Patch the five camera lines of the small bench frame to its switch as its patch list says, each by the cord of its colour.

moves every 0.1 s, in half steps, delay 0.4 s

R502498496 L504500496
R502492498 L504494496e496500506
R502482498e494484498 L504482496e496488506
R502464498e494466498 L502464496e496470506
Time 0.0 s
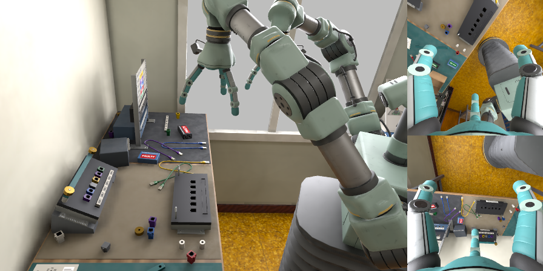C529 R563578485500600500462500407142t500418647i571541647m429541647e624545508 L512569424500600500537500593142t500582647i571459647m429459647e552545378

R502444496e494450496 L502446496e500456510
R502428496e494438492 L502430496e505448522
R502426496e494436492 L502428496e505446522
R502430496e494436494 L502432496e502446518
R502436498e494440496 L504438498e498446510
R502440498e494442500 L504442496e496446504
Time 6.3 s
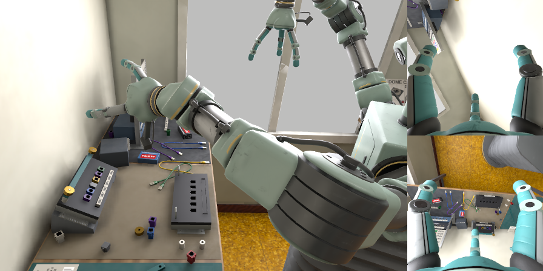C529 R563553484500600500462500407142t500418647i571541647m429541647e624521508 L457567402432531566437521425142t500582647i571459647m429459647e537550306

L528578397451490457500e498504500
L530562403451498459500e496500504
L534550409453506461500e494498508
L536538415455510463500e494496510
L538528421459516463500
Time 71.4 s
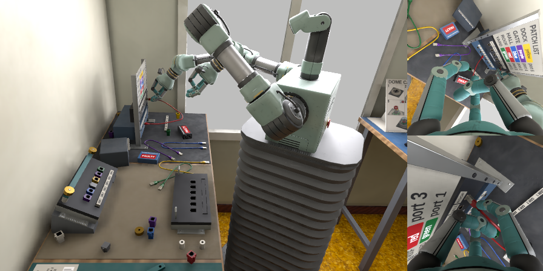C529 R441635589436577494577564507016t500528600i508507647m491506647e549578593 L489602531429571504430429504032t500472602i518489647m482490647e503529472

R508496498500498498500
R510496498
R508494498
hold
hold
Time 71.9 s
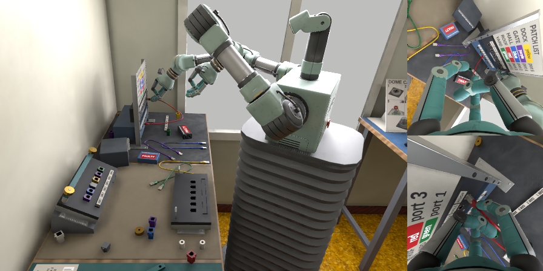C529 R441635589436577494577564507016t500528600i508507647m491506647e549578593 L489602531429571504430429504032t500472602i518489647m482490647e503529472

hold
hold
R500498496502498500500
R498498496504496498500
R496498494
R496498496
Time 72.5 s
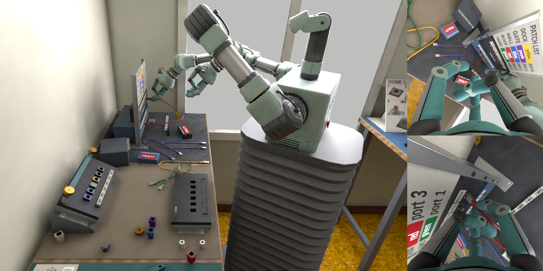C529 R442635589437578493577563508016t500527600i508507647m491506647e549578593 L489602531429571504430429504032t500471602i518489647m482490647e503529472

R498498496
hold
hold
hold
R496496496
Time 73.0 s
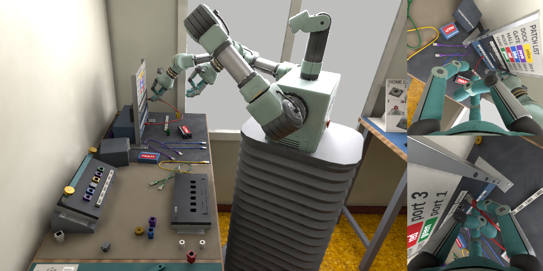C529 R441635588438578493578562510016t500528600i508507647m491506647e548579592 L489602531429571504430429504032t500471602i518489647m482490647e503529472

R492494496500502500500
hold
hold
hold
hold
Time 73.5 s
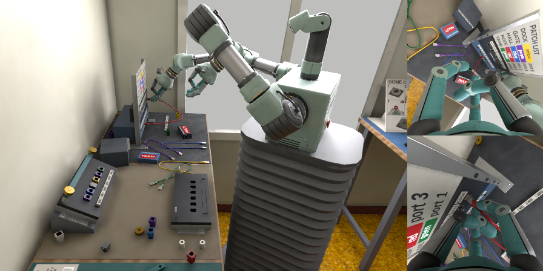C529 R441635589438578493578562510016t500527600i508507647m491506647e548579592 L489602531429571504430429504032t500472602i518489647m482490647e503529472

R496496494500502502500
R492496492500504504500
hold
R494494492
hold
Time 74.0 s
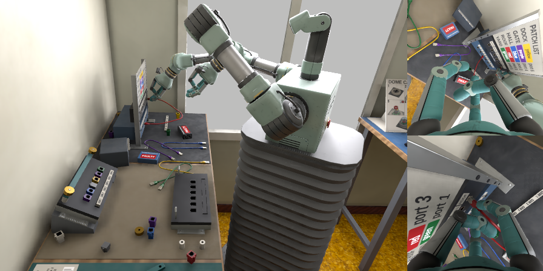C529 R440634589438578494578562509017t500528600i508507647m491507647e547579590 L489602531429571504430429504032t500472602i518489647m482490647e503529472

hold
hold
hold
hold
R498496496500498502500
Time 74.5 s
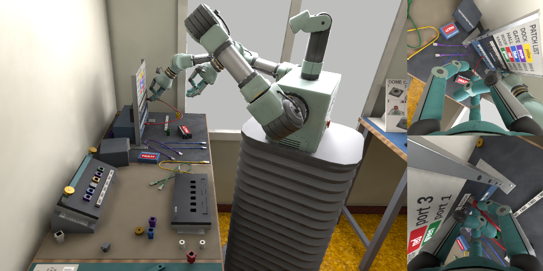C529 R439634588437578495577563508018t500527600i508509647m491508647e546579590 L489602531429571504430429504032t500471602i518489647m482490647e503529472

R494498498
hold
R496498496498498502500
hold
hold
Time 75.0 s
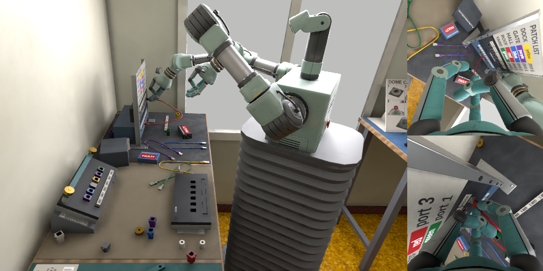C529 R439634588437578495577563508018t500528600i508509647m491508647e546579590 L489602531429571504430429504032t500471602i518489647m482490647e503529472

hold
hold
hold
R504496496
R508498498
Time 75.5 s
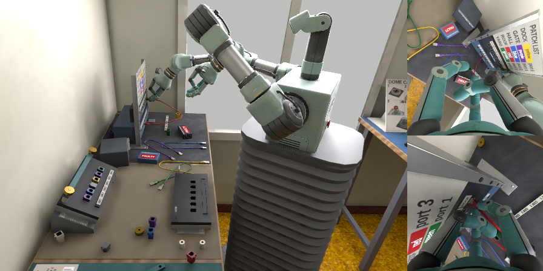C529 R438635588437577493577564508018t500527600i508509647m491508647e546581589 L489602531429570504430429504032t500472602i518489647m482490647e503529472

R510498498
hold
hold
R506496496
hold
hold
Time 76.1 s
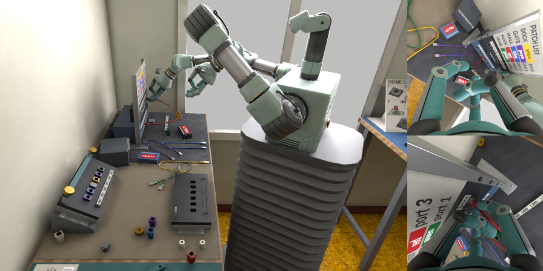C529 R439635588436577493576564508017t500528600i508508647m491507647e547580590 L489602531429571504430429504032t500472602i518489647m482490647e503529472

hold
Rt500500499i500502498m500502498
Ri507504499m493504499
hold
Rt500500501i507505499m493505499
Ri507503501m494503501
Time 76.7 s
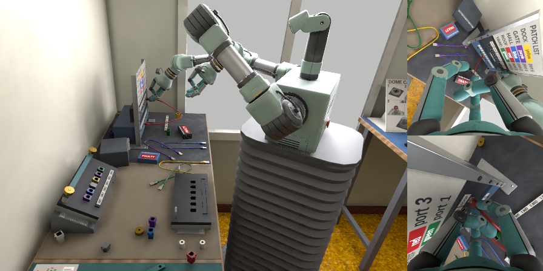C529 R439635588436577493576564508017t500528600i508507647m491506647e547580591 L489602531429571504430429504032t500472602i518489647m482490647e503529472

Rt500500502i504501501m497501501
Rt500501502i502499501
Rt500501502
Rm500499500
Ri500499500
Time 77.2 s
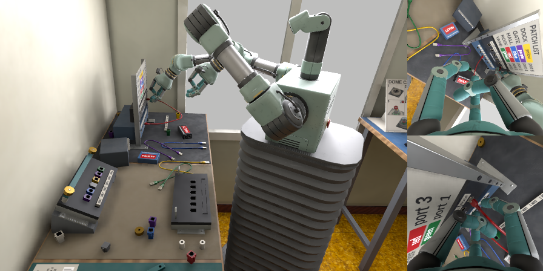C529 R439635588436577493576564508030t500528600i517512646m482511646e547580591 L489602531429571504430429504032t500471602i518489647m482490647e503529472

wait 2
R516482500 Lt500523521i512493490m487493490
R528466499 L502498498t500549531i509495486m490494486
R546442501500502500500 L506500500500508496500m492495488
R558428501500504498500e543434531 L510500504498518490500i499501494m502501494
R564414496496512492500 L514504506498532482500t500514502i493504498m507504498
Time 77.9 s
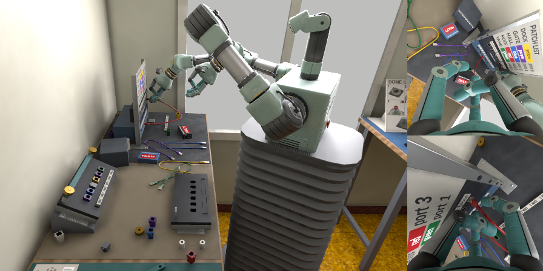C529 R439635588436577493576564508031t500529602i519511647m481511647e547580591 L489602531429571504430429504031t500472603i519489647m482490646e503529472

R564412490494522486500 L516504508495540478500i495503499m505503499
R552418483490532480500 L516506508495544476500t500503500i495503500m505503500
R537430477487540478500 L516506510493546476500t500499500i497502500m503502500
R527440475485544476500 L518508512491546476500t500496500i500501500m501500500e439570463
R523446473483544476500 L518508512491546476500t500494498i497502498m502501498
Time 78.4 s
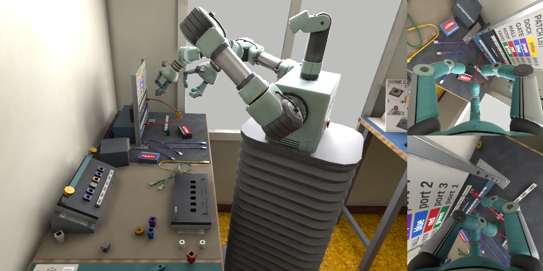C529 R448624589437578495577563505031t500529602i519511647m481511647e554570597 L491603532434574510427433512033t500522633i522487633m478487633e500531469

R521448475481544476500 L518508512489546476500t500498500i499501500m501501500
R521450473479544478500 L518506514487546478500t500499499i496502498m504502498
R521450475480546480500 L520506514486548480500t500502501i500500501m499500501
R521450475478546481500e475488463 L520506514486548480500t500501501m500500501
R521450475478544483500e473498469 L520506514484548480500
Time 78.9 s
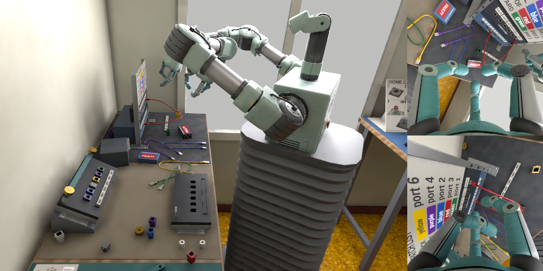C529 R455611585449586502584551479031t500529602i519511647m481510647e556556592 L494605534452585523424447538026t500520632i519490632m481489632e490542462

R521450477476544483500e475506473 L520508516484546480500
R521452477476544485500e477508475 L520508516482546482500
R521452477474544487500e477510479 L520508516480546484500
R521452477474544489500e480510482 L520508516480548486500
R521452477474544491500e484512486 L522508515478548487500
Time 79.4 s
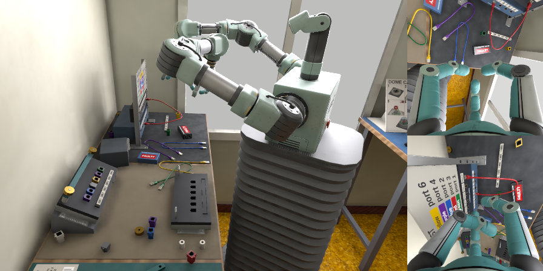C529 R459602581461592503578535448031t500529602i519511647m481510647e553550585 L498607537472592526434462565026t500521633i518490633m482490633e483552459

R523452477472546491500e486512490 L522508517478548489500
R523452477472546493500e490510496 L522508517478546491500
R524452479472546495500e496506500 L520508518476546493500
R524452479472546497500e502502504 L520512518476546493500
R524452479472544499500e508496508 L520528516476544495500
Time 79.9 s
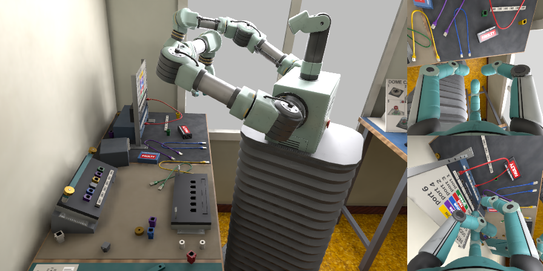C529 R462594577469595497561517423031t500529602i519511647m481510647e550550582 L502609540489598519455478587026t500521633i518490633m482490633e482558464

R523452477470544501500e512496514 L520546514480538494500
R523450477470544503500e518494520 L514568508486528496500
R525452477470546505500e523492525 L508586504
R525452475472546505500 L504596500
R523452475472546507500 L502600498
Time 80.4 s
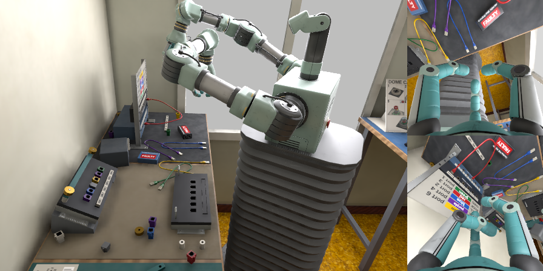C529 R466585572470594488535499406031t500529602i519511647m481510647e551550583 L506613544498600505483495598026t500521633i518490633m482490633e484561474

R523452475472544509500 L502600498
R523452475472544511500 L502600498
R525452475474544513500 L502600498
R525452475474544515500 L502600498
R525452475476544515500 L500598496
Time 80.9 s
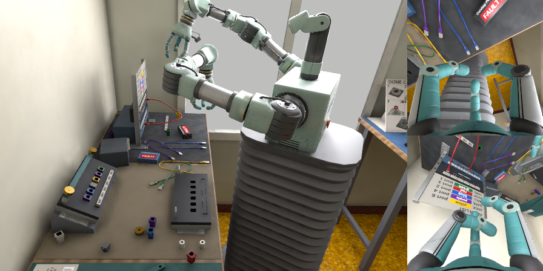C529 R470576568462590480506481402031t500529602i519511647m481510647e558547588 L507630545500600500492500600026t500521633i518490633m482490633e484573479

R523454475476542515500 L502596496
R521460477480536514500e540474511 L502582496
R518468482484530510500 L502566498
R512480488488518508500 L502540498
R508488492494510504500 L502520498
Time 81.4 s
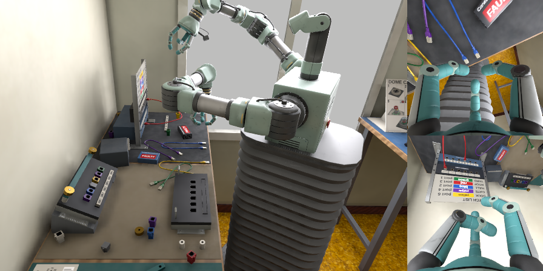C529 R474567564448583479480464409031t500529602i519511647m481510647e567543594 L507649545500600500492500600026t500521633i518490633m482490633e482589479

hold
R502496496 L500500498
hold
hold
hold
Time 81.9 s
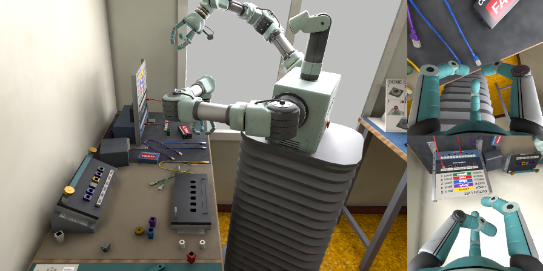C529 R476562562440577481469455417031t500529602i519511647m481510647e574538596 L507660544500600500492500600026t500521633i518490633m482490633e483599479

hold
L502514496
L504532496500502500500
L504552496
L506562496500504500500
L504560496
L506554496
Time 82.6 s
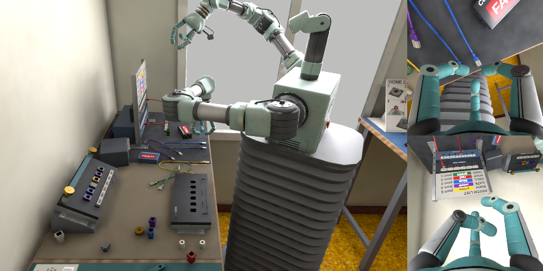C529 R476562562440577481468455417031t500529602i519511647m481510647e575538596 L507660544500600500492500600026t500521633i518490633m482490633e483599479

L504542496
L502534498
hold
hold
L502502498
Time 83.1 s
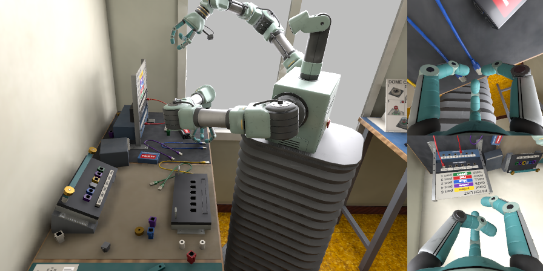C529 R476562562440577481468455417031t500529602i519511647m481510647e575538596 L508671544500600500494500600026t500521633i518490633m482490633e484608478

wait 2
L502506498t500495500i496502500m504502500
L502508498
Li496502500m504502500
L502508496t500501501i496502501m501501501
R500498498 Lt500501500i499501500m501501500
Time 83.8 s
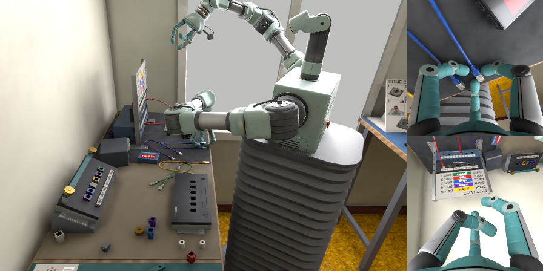C529 R476562562440577481468455417031t500529602i519511647m481510647e575538596 L508676544500600500494500600025t500521633i518490632m482490632e485612478

Lt500498498i496502497m504503497
Lt500494497i493504495m508504495
Lt500493497i492504495m508505495
Lm506504497
L502502496t500495498i494505496
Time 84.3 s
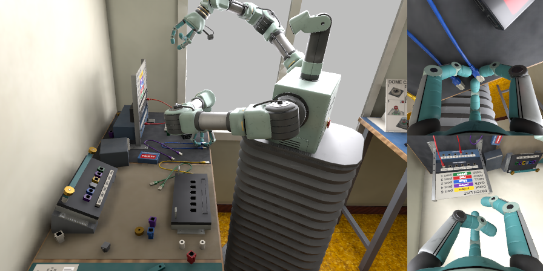C529 R476562562440577481468455417031t500529602i519511647m481510647e574538596 L508676544500600500494500600017t500517632i514492632m486492632e485612478

L502494496
L504480496
L510460494
L520440494t500496498i495505497m504503497
L544428489i497504498m502503498
L564422486t500497499
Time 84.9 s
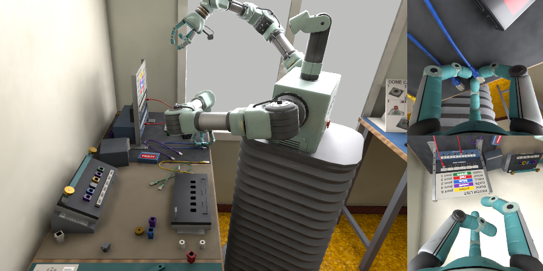C529 R476562562440577481468455417031t500529602i519511647m481510647e574538596 L508676544500600500494500600014t500516631i512492630m488493630e485612478

L568406486e501426524
L560388489e503414524
L542368491
L528354493
L518348496t500495497i496504497
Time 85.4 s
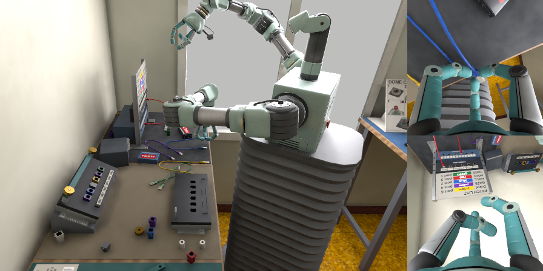C529 R476562562440577481468455417031t500529602i519511647m481510647e575538596 L513666543500600500494500600014t500516631i513493631m488493631e484604479

L514344496t500496498i497504498m502502499
L512344496
L510344496498498500500
L502350492500488498500
L492360486500476496500
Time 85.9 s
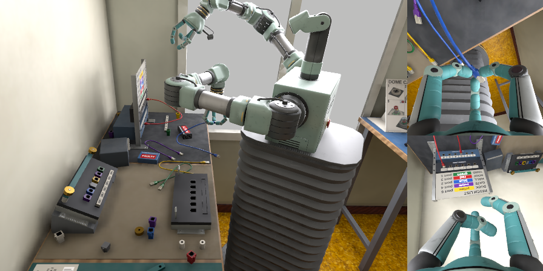C529 R476562562440577481468455417031t500529602i519511647m481510647e574538596 L521643542500600500494500600014t500516632i512493631m488493631e484584482

L482386480502464494500
L473410477502456494500
L467436475502452492500
L465450475502448492500
L463460475504448492500
